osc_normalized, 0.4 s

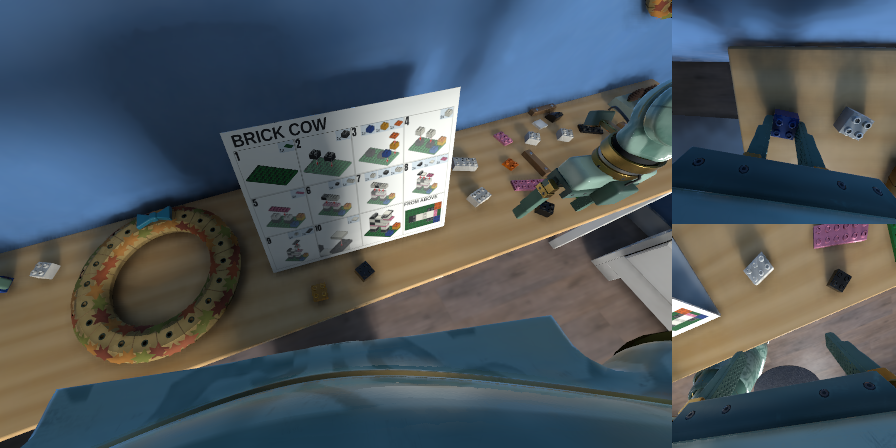R 354 -446 140, 0 0 -100, 0 -100 0, 110. L 389 696 20, 1 0 -100, -2 -100 0, 31. Base. Camera 165 -9 531, 47 -6 -88, -13 -99 0

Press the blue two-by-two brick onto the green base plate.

[0.000, 0.000, 0.000, 0.000, 0.000, 0.000, -1.00, -0.003, -0.040, 0.232, 0.000, -0.006, -0.088, 1.00, 0.000, 0.000, 0.000]
